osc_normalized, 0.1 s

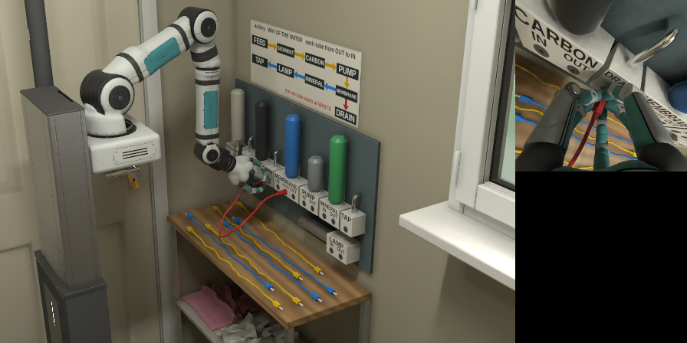R 601 65 1000, 81 -3 -59, -22 -94 -24, 10, tips 0 -12 142, 14 -4 144, 7 10 142, -7 13 143, -13 -5 143. Base. Camera -578 -1834 1956, 48 79 -38, 85 -52 -1

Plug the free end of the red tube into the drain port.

[0.009, 0.003, 0.004, 0.000, 0.000, 0.000, 0.79, 0.000, 0.000, 0.000, 0.000, 0.000, 0.000, 0.000, 0.000, 0.000, 0.000, 0.000, 0.000, 0.000, 0.000, 0.000, 0.000, 0.000, 0.000]
